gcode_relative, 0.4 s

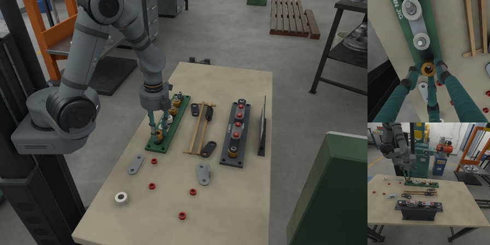R 381 70 913, 0 0 -100, 98 21 0, 37. Base. Camera 488 -710 1581, -1 78 -62, 100 0 -1

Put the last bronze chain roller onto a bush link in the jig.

G91 G1 X0.3 Y0.4 Z-16.0 A0.0 B0.0 C0.0 S32.3
